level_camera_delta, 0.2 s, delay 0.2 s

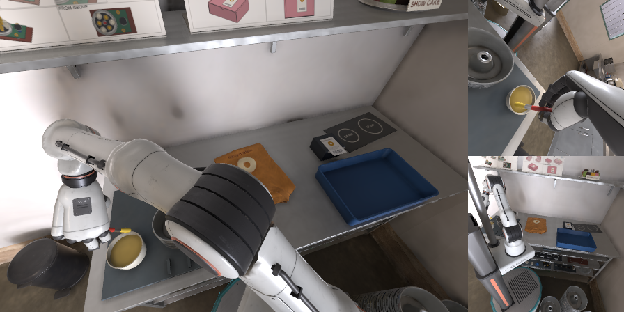R -395 578 201, -38 92 8, 30 20 -93, 7, tips 21 53 175, 33 82 177, 9 80 180, -14 61 80, -31 59 72. Base. Head 26 50. Camera 1645, 0 77 64, 100 0 0

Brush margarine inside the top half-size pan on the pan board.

R549473581486512517493t501522492i498490497m499485493r500500500l501500500 B500500500
